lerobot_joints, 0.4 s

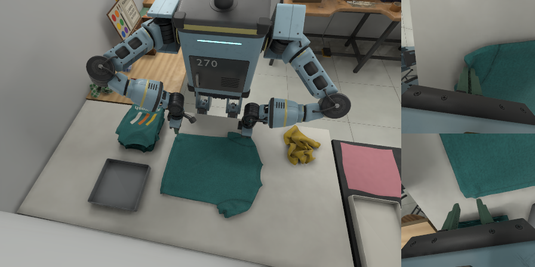R joints 100 35 -126 129 -114 68 10, 284 -176 878, 1 -9 -100, 100 -1 1, 38. L joints 72 46 -107 130 52 -76 2, 237 174 829, -3 -1 -100, 100 1 -3, 3. Torso joints 509. Base. Camera 801 77 1741, -50 -13 -86, -19 98 -3
{"right_j1.pos": 100.1, "right_j2.pos": 35.3, "right_j3.pos": -125.9, "right_j4.pos": 128.9, "right_j5.pos": -113.6, "right_j6.pos": 68.2, "right_j7.pos": 9.6, "right_grip.pos": 35, "left_j1.pos": 71.8, "left_j2.pos": 46.0, "left_j3.pos": -106.8, "left_j4.pos": 130.1, "left_j5.pos": 52.3, "left_j6.pos": -75.7, "left_j7.pos": 2.1, "left_grip.pos": 3, "t1.pos": 509.4, "forward.pos": 0.0, "left.pos": 0.0, "turn_left.pos": 0.0}

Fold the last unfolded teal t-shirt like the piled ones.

{"right_j1.pos": 100.0, "right_j2.pos": 35.2, "right_j3.pos": -126.0, "right_j4.pos": 128.7, "right_j5.pos": -113.6, "right_j6.pos": 68.1, "right_j7.pos": 9.6, "right_grip.pos": 35, "left_j1.pos": 77.5, "left_j2.pos": 45.1, "left_j3.pos": -103.7, "left_j4.pos": 124.8, "left_j5.pos": 73.0, "left_j6.pos": -77.0, "left_j7.pos": -7.0, "left_grip.pos": 0, "t1.pos": 510.0, "forward.pos": 0.0, "left.pos": -0.2, "turn_left.pos": 0.0}
